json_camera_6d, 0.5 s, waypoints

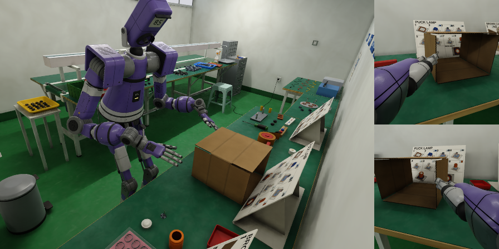R -97 166 1078, 48 56 68, 76 12 -64, 29, tips 55 104 74, 27 143 97, 4 153 102, -18 145 97. L 108 60 1318, -28 95 -18, -78 -12 61, 30, tips 55 -103 75, 27 -143 97, 5 -153 102, -18 -145 97. Base. Camera 1522, 8 -88 -46
{"right": {"position": [-0.097, 0.166, 1.078], "rotation": [0.441, -0.817, 0.372, 0.761, 0.121, -0.637], "gripper": 0.029, "thumb": [0.055, 0.104, 0.074], "index": [0.027, 0.143, 0.097], "middle": [0.004, 0.153, 0.102], "ring": [-0.018, 0.145, 0.097]}, "left": {"position": [0.108, 0.060, 1.318], "rotation": [-0.556, -0.305, -0.773, -0.785, -0.115, 0.609], "gripper": 0.030, "thumb": [0.055, -0.103, 0.075], "index": [0.027, -0.143, 0.097], "middle": [0.005, -0.153, 0.102], "ring": [-0.018, -0.145, 0.097]}, "base": [0.000, 0.000, 0.000]}

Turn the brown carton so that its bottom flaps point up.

{"right": {"position": [-0.083, 0.134, 1.081], "rotation": [0.326, -0.928, -0.181, 0.668, 0.362, -0.651], "gripper": 0.029, "thumb": [0.055, 0.104, 0.074], "index": [0.027, 0.143, 0.097], "middle": [0.004, 0.153, 0.102], "ring": [-0.018, 0.145, 0.097]}, "left": {"position": [0.099, 0.040, 1.293], "rotation": [-0.131, -0.692, -0.710, -0.872, -0.260, 0.414], "gripper": 0.030, "thumb": [0.056, -0.104, 0.075], "index": [0.027, -0.143, 0.097], "middle": [0.005, -0.153, 0.102], "ring": [-0.018, -0.145, 0.097]}, "base": [0.000, 0.000, 0.000]}
